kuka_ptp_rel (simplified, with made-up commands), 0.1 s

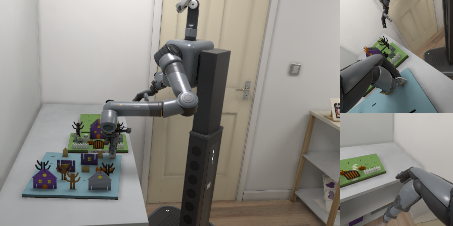R joints 26 72 -59 114 -135 27 -108, 430 -109 77, -10 52 -85, 99 2 -10, 96, tips 17 -13 122, 29 106 123, 6 107 125, -18 107 121. L joints -51 27 39 114 90 -85 -91, 143 490 58, 2 -2 -100, -58 81 -3, 0, tips 17 -39 123, 24 -53 124, 6 -52 124, -13 -40 60. Torso joints 807. Base. Camera -811 1639 764, 47 -82 -32, -85 -52 9

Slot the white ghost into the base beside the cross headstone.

R: PTP_REL {A1 0.06, A2 -0.04, A3 -0.04, A4 -0.08, A5 0.07, A6 0.00, A7 -0.05}
L: PTP_REL {A1 -0.04, A2 0.58, A3 1.25, A4 1.84, A5 0.76, A6 -0.53, A7 2.61}
